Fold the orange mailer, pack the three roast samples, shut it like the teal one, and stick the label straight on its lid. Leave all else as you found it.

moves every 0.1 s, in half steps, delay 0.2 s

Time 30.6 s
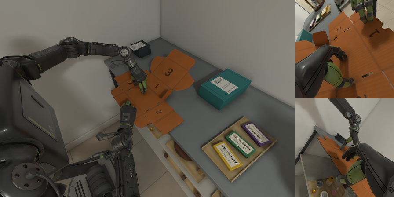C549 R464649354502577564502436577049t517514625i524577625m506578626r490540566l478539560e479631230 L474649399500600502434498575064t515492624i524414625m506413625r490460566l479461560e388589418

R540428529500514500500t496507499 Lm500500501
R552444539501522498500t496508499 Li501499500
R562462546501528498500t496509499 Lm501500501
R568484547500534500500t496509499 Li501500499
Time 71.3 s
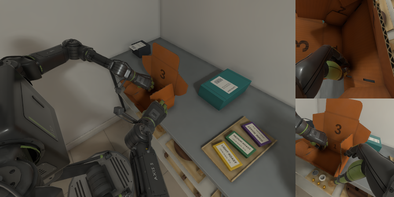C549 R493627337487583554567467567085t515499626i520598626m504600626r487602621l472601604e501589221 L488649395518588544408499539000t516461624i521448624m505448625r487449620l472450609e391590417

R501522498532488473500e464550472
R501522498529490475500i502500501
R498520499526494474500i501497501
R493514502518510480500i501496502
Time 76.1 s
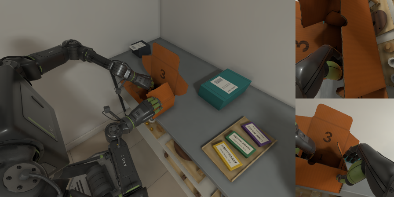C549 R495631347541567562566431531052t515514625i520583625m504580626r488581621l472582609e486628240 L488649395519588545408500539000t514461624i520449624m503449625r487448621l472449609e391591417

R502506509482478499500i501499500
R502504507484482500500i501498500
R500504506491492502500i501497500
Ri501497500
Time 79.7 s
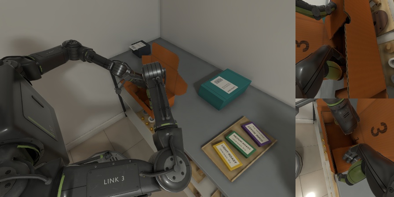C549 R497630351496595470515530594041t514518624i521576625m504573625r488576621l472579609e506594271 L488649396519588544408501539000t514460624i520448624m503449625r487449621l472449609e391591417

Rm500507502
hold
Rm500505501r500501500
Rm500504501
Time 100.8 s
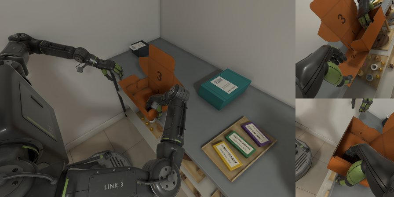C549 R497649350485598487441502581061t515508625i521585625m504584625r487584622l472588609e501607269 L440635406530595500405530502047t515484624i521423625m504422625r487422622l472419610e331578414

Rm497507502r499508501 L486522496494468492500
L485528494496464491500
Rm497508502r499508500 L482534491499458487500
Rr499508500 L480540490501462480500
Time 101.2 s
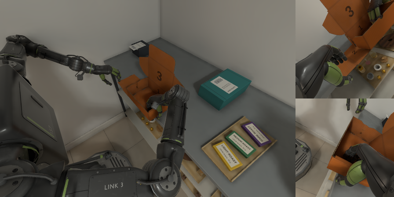C549 R498649350485598487441501581062t515508625i521585625m504585625r487585622l472588609e501607268 L436640405535594505409535478047t515484624i521423625m504422625r487422622l472419610e328579413

L482546489503472472500
L481554487506478469500
L480562482512484464500
Rm497508502r500506500 L480568480517486461500
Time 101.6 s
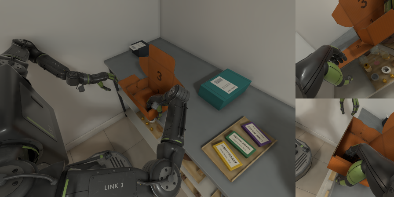C549 R498649350485598487441501581062t515508625i521585625m504585625r487587622l472588609e501607268 L432648403546587516424548455047t515484624i521423625m504422625r487422622l472419610e329585413

L479574478520488458500
Rr500505500 L479572476520488458500
Rm497509503 L488544482514494473500
Rr500503501 L500514494
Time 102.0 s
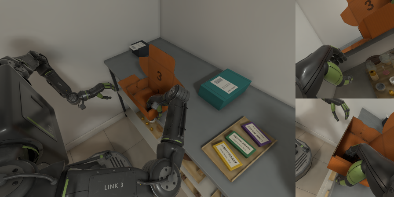C549 R498649350485598487441501581062t515508625i521585625m504585625r487589621l472588609e501607268 L427662400566568531448572455047t515484624i521423625m504422625r487422622l472419610e334603410

hold
Rr500502501
Rm497510503r500501500
hold
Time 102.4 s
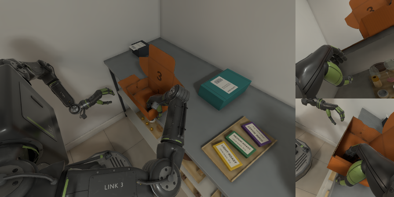C549 R498649350485598487441501581062t515508625i521585625m504585625r487589622l472588609e501607269 L426668397573557537458581458047t515484624i521423625m504422625r487422622l472419610e337612406

Rr500501500 L503500503
Rr499500500 L505500505
Rm497511503
Rr500499500
Rm497512502
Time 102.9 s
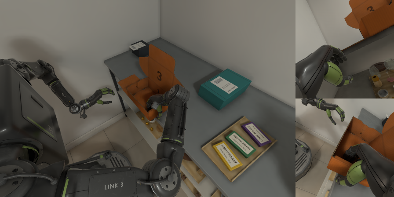C549 R498649350485598487441501581061t515508625i521585625m504584625r487588622l472588609e501607269 L426668398573557537458581458047t515484624i521423625m504422625r487422622l472419610e337612407

Rr500498500
R503528497487500503500m497513502
R505524497480500511500
R506522500477500517500r500497500
R506522500475500518500m497513502r500496501
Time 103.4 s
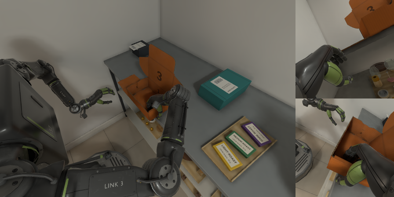C549 R498649350482597485441501581062t515508625i521585625m504584625r487589621l472588609e501607269 L426668398573557537458581458047t515484624i521423625m504422625r487422622l472419610e337612407

R504522499475500518500m497512502
R505522497474500520500r499496501
R503522495477500515500r498496502
R500524494484500506500m498507500r498495502
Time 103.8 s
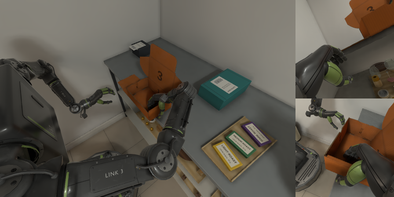C549 R499648351468591475441501580064t515508625i521585625m503589627r489588621l472588609e500605278 L426668398573557537458580458047t515484624i521423625m504422625r487422622l472419610e337612407

Rm499504500
Rm500501500r497496502 L502500499
Rm500499500
Rm501497500
Rm501495499r496497502
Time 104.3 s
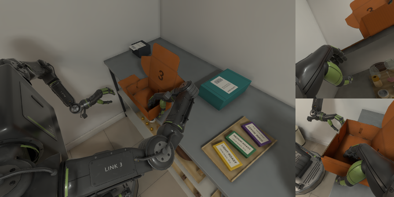C549 R499648352463589472441501580067t515508624i521585625m502595627r489586621l472588609e499604284 L426668398573557537458580458047t515484624i521423625m504422625r487422622l472419610e337612407

Rm502492498
Rr495497502
Lt500503500i500495500m500499500
Lt500518501i500479498m500488500r500494500l500499499
Rr495498502 Lt499535496i500463492m500474497r500479498l499490498
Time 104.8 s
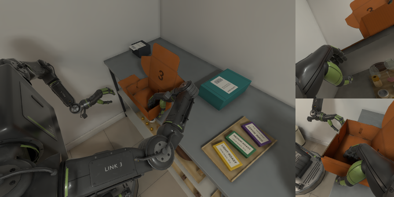C549 R499648352463589472441501580063t515508624i521585625m504587625r489586621l472588609e499604284 L426668398573557537458580458047t515484624i521422625m504422625r487422622l472419610e337612407

Lt500543486i500457483m500459488r500466493l499478493
Lt500532484i500471486m500463485r500459485l497466483
Rr495498502 Lt499519486i500483489r500471487l498468478
Lt500508493m500487493l499481485
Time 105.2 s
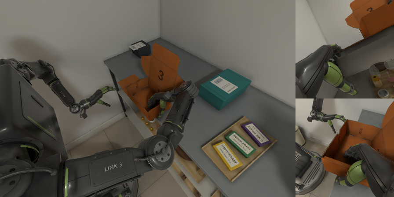C549 R498648352463589472440501580062t515508625i521585625m504586625r488585621l472588609e499604284 L426668398573557537458580458096t515523618i521381614m504388619r487395618l471403605e337612406

Lt500504496r500492495l500491491
Rr495499502 L502500501t501502498m500497498l500496495
L513520507503500497500
Rr494499502 L526550519506502491500
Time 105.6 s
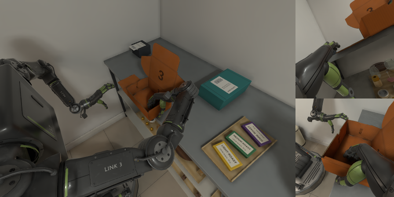C549 R498648352463589472440500580062t515508625i521585625m504586625r488585622l472588609e499604284 L426668398573557537458580458096t515536607i521370607m504370609r487371606l470377586e337612406

L537552531506502493500
L547530535505500497500
L547502533502500499500
L539482525
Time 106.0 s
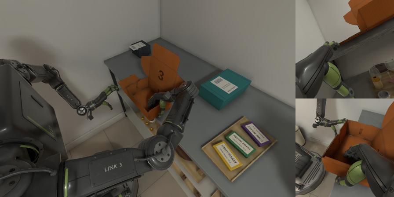C549 R498648352463589472440500580062t515508625i521585625m504586625r487585622l472588609e499604284 L432676403576552538462584462096t515536607i521370607m504370608r487369605l470377585e342618404

Rr495500501 L526460513496504501500
L513442499490510499500
L510432494483516502500m501500500
L510432492478524506500
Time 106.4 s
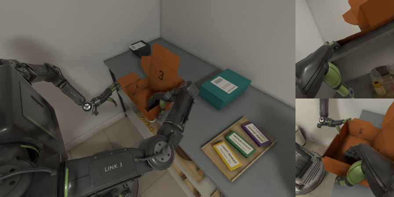C549 R498648352463589472440500580062t515508625i521585625m504586625r487586621l472588609e499604284 L439671407577552535461584461096t515536607i521370607m504370608r487369605l470377585e344617406

Rr495500502 L513430489474528512500
L512432485473528516500
L511434480474528520500
L508436477475528524500
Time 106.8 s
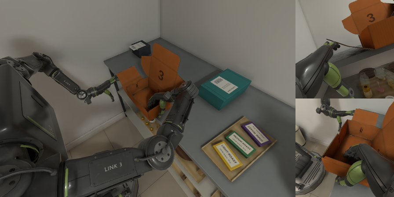C549 R498648352463588472440501580062t515508625i521585625m504586625r487586621l472588609e499604284 L441656404578562512449573455096t515536607i521371607m504370608r487369605l470377585e337603411

L507454481483520518500i501499499
L505480491
L503496497499502502500
hold
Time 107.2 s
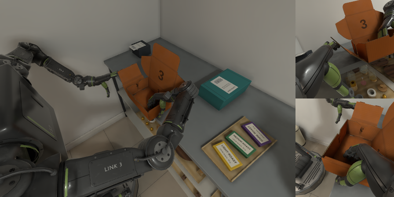C549 R498648352463589472440501580062t515508625i521585625m504586625r487586621l472588609e499604284 L442645399569572489432558455096t515536607i520371607m505370608r487369605l470377585e331588413

hold
Rr495501503
Li502499500
hold
L503500497
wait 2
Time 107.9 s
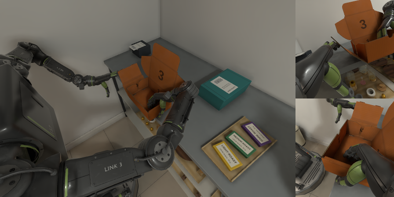C549 R498647352463589472440500580062t515508625i521585625m504586625r488586622l472588609e499604283 L442645399568572489432558455096t515536607i521370607m505370608r487369605l470377585e331588413

Rr495502501 L505482495494504509500t500498502i501504503m499502502r500503502l501502503
L508462492490508516500t500491508i500514511m499512510r500512510l502511511
L511454490489510518500t500488510m500512510r500512510l502511511
L513456489489512518500t500489508i500513509m500513509r500512509l501511509
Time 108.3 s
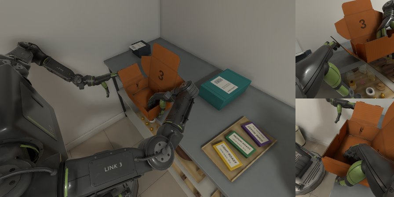C549 R498647352463589472440500580062t515508625i521585625m504586625r488585622l472588609e499604283 L442644398567573487430555454096t515536607i521370608m504370609r487370605l470377586e330587413

L513460489490510516500t500492505i501514509m500513508r500513508l500511508
L513466489490510514500i501513507m500512507r500512507l500510507
L515468491490508514500t500496502i501513506m500512505r500512505l500505504
L519468491492506514500t500496502i501508503m500505502r500505502l500503502
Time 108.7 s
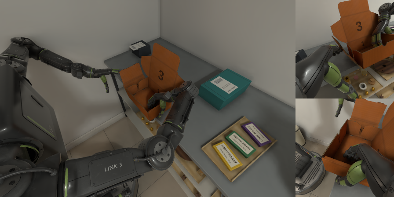C549 R499648352463589472440500580062t515508625i521585625m504586625r488586622l472588609e499604283 L443635396555580476420542456096t515523617i520386620m504386621r487385617l472391599e329581413

L521472485494508515500t500493503m500504500r500505500l500503501
L523476483494508515500t500492504m500503500l500502501
L523480483494508513500t500496502m500501500
L524484481495506511500t500488503i500505502m500504501
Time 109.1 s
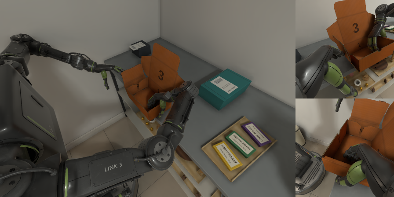C549 R499648352463589472440500580062t515508625i521585625m504586625r488586622l472588609e499604283 L446629393545583468414530458096t515517620i520399626m504396625r487396622l472398604e333578415

L521490475498496508500t500475503i500514502m500508500
Rr494502501 L520496464504482501500t501467504i500517502m500510500e536508512
L515498467503478497500t500504499i501494498m500497499
L508494484501488496500i501485497
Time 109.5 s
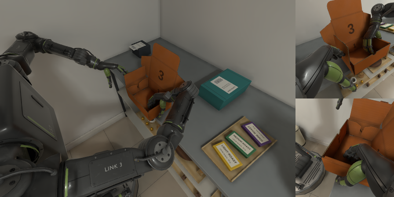C549 R499648352463589472440500580062t515508625i521585625m504586625r488586622l472588609e499604283 L450625388537586464411522460085t515503625i520405627m504401626r487398621l472399604e339578418

L503498497501496498500i502482496
Li502489497m500498500
hold
R501526490r494501502 L504500499t500501500i501498500
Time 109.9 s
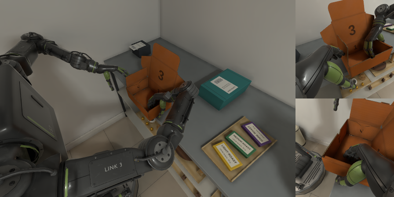C549 R499648352463589472440501580062t515508625i521585625m504586625r487587621l472588609e499604283 L452625384542586470416524451092t515505625i521398625m504399625r487398621l472399604e343579419

R499526489491500495500 L509500505502512501500t500489500i500508502m500512500r500513500l500504502
R499528489496502491500 L521500514504532499500i499511502
R497528487499502487500r495501503 L528498518507544498500t501491499m500512500r500512500
R499528487497502487500 L525496515507538498500t501497498i500513500m500512500r500512500l500502501
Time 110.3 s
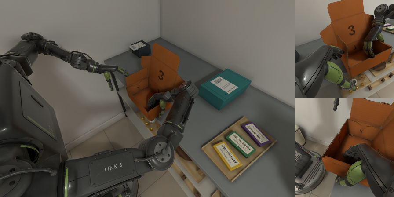C549 R498648352464589472440501580062t515508625i521585625m504586625r487586621l472588609e499604283 L452625385541586469415525454093t514506625i521394624m504401625r487401621l472400604e343579419

R499528489494500490500e502508494 L518496509507528496500t500498498i501512500m500512500r500512500l500506503e521468506
R501530490494500490500r495502502e501504488 L515500506505526495500t500490500i501511500m500510500r500505500l500506503e521472506
R499530489496502491500 L515502506507526498500t500488500i501512500m500505500r500504500l500508503e519488505
R499530487496502491500 L514504504510528494500t500497500i501502500m500501500l500514501e517512505
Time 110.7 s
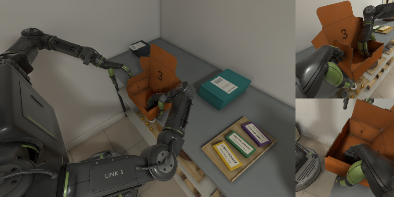C549 R498648351471593478440501580062t515508625i521585625m504586625r487586622l472588609e500605277 L457624388534586463406528480066t515496624i520410625m504418625r487419621l472404607e347573421

R501530488495502488500r495503501 L513506497513532491500t500489499i500507500m500504499r500503500e512532501
R501530490495502488500 L514508495513534491500t501478496i500512499m500507499l500507499e514544502
R501530490496502491500 L516510494516540488500t502468492i500518497m500509498e520550501
R503530490494502492500 L520516493519546484500t500505501i501501501m500497501
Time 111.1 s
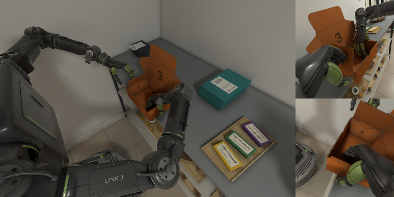C549 R498649351478596483441501580062t515508625i521585625m504586625r487586622l472588609e501606273 L459625389531587462406534502050t515486624i520419625m504424625r487423621l473420610e350575421

L523520492519550482500t499516503i501493501
Rm500499500 L525524492521552483500i501487502
L525526492523550483500i501488502m500498500
Rr496502501 L523526492526548488500i501491501
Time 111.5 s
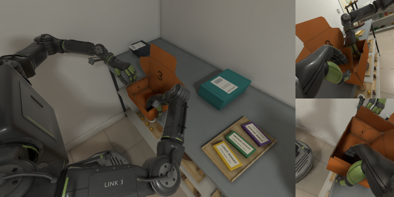C549 R497649351483598486441501581062t515508625i521585625m504586625r487586622l472588609e501607270 L463627388529588463417542536032t516475624i521432624m504426625r487423621l472421609e357585422

L517528492530536504500e557490503
L512526493536522520500i500502500m500497501e557468505
L507518496526510517500i499504500e534474503
Rm499499501 L502508499510504509500i499504500m500498501
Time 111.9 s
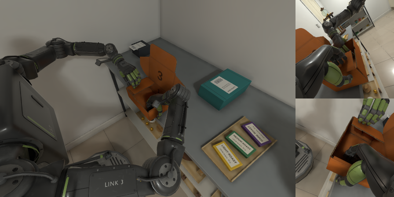C549 R497649351483597486441501581062t515508625i521585625m504586625r487586621l472588609e501607270 L467632387524592470438538569045t515483624i522419626m504425624r487423621l472421609e369589421

hold
Rm499498501r496501502 L502500501502500501500
L502500501
hold
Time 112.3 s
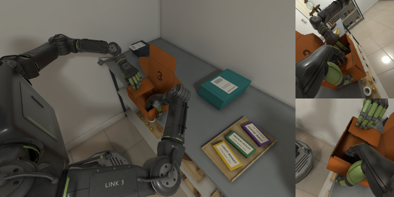C549 R497649351483597486441501581063t515508625i521585625m504587625r487587621l472588609e501607270 L467634386515597480439525575045t515483624i521423626m504422625r487423621l472421609e374586422

Rm499498501 Lm500501501
L502502501499500502500t500497500i500505499m500504500r500503500l500504500
L508512500503504511500t500495500i500506500m500501500r500505500l500505500
L515524500506510522500r500505500l500505500
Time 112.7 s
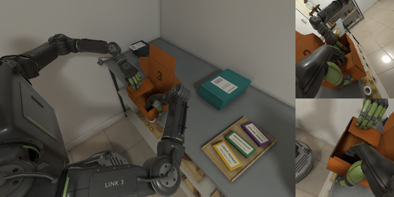C549 R497649351483597486441501581062t515508625i521585625m504586625r487586622l472588609e501607270 L467634387516597481439524576045t515483624i521423626m504422626r487423621l472421609e374585422

L514528502509512529500t500496500i500499500m500499500r500505500l500505500
Rr497502501 L511530505510508532500t500497500r500505500l500505500
L507530506508504531500t500497500r500499500l500505500
L503528505505502528500t500496500r500499500l500505500
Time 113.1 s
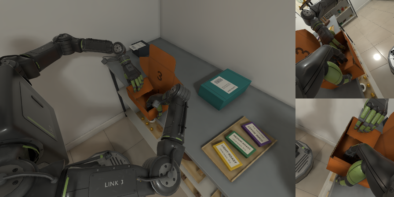C549 R497649351483597486441501581062t515508625i521585625m504586625r487586622l472588609e501607270 L468638387501599484441514580038t515478624i521428626m504424625r487429621l472427609e383585420

L500526506500500523500l500505500
L500522508493500519500t500496500l500505500
Rm499497501 L497516510490500516500t500497500l500499500
Rr497501501 L500508508490500514500t500497500l500499500
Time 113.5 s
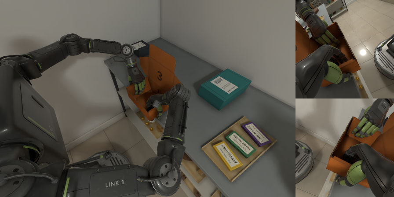C549 R497649351482597486441501581062t515508625i521585625m504586625r487586622l472588609e501607270 L468644388481597488442499581034t515474624i521426625m504423625r487427622l473433609e393585418

L500504506492498514500t500497500
L498502506493498513500t500497500l499501500
L498498506494498509500t499497500
L499498504497500505500t499497500r500501500l499501500
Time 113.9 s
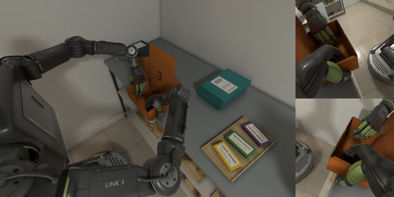C549 R497649351482597486441501581062t515508625i521585625m504586625r487586622l472588609e501607270 L467645389471594481442498582031t516470624i521426625m504423625r487427622l473431609e398587415

Rm499497500 L499498504499500504500t500493498i500505499m500503499l500499500
L499498504499498504500t502482493i500512498m500507498r500503499
Rr498501501 L499498502t504472487i500517496m500510498r501505499l500502500
hold
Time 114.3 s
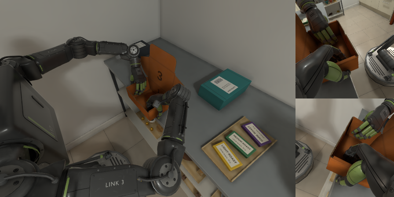C549 R497649351482597486441501581062t515508625i521585625m504586625r487586622l472588609e501607270 L467644389467592478442499582026t515466624i521427625m504424625r487426622l473429609e400587414

Rm499497501 Lt503475489i499515496
Li499515496m500507498r500505499
R503526490 Lr500505499l500503500
L502498499t503476489i499515496m500506498
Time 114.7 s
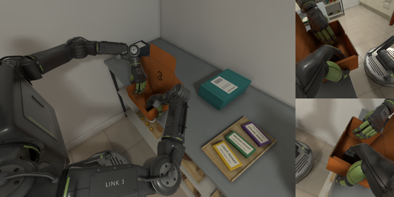C549 R497649351482597486441501581062t515508625i521585625m504585625r488586621l472588609e501607270 L467644390466591477442499581018t515462623i521431625m504428625r488427622l473429609e400587414

Rr497502501
Lr500504499l499503499
Lt504476489m501504499l499502500
Rm499498501 Lr500503500
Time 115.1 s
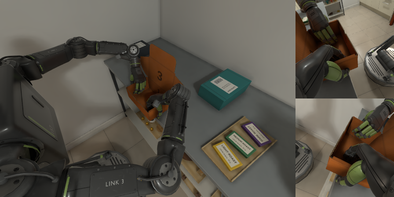C549 R497649351482597486441501581062t515508625i521585625m504585625r488586621l472588609e501607270 L467644390466591477442498581013t515460622i521434624m504431624r488430621l473432609e400587414

Lm500504500l500501500
Rm499499501 Lt504476489i500513497l501502500
Rr497503501 L505494495503500497500i500513496r500503500
L503492495503500495500i500513496m500504499
